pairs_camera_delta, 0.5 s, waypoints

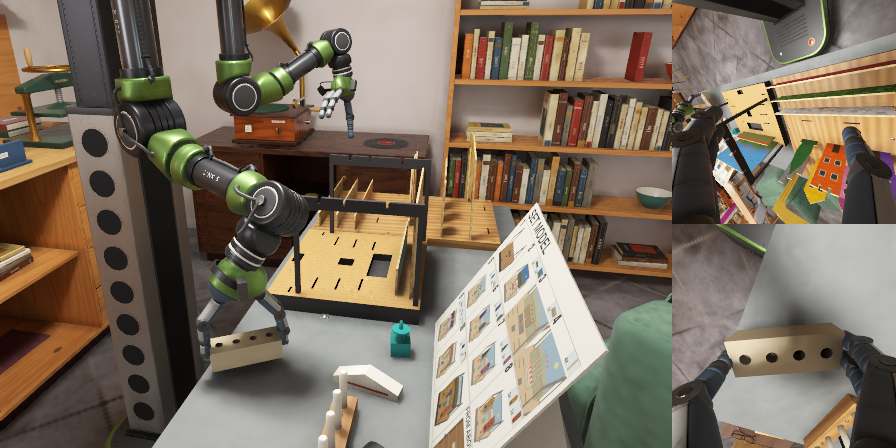R -153 194 832, 1 93 38, 94 -14 31, 110, tips 0 -62 146, 12 65 147, -12 64 147. L 8 -294 1470, -12 97 -20, 51 23 83, 126, tips 0 75 146, 12 -74 147, -12 -75 147. Base. Camera 529, 0 -93 -38

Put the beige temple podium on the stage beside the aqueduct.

R: position x=+0 y=-95 z=+160 rotation rx=+0.8 ry=-23.2 rz=-14.1 grip=-14 thumb thumb_x=+0 thumb_y=+32 thumb_z=+2 index index_x=+0 index_y=-30 index_z=+2 middle middle_x=+0 middle_y=-29 middle_z=+2 | L: position x=+0 y=+0 z=+0 thumb thumb_x=+0 thumb_y=+0 thumb_z=+0 index index_x=+0 index_y=+0 index_z=+0 middle middle_x=+0 middle_y=+0 middle_z=+0 | base forward=+0 left=+0 turn_left=+0.0
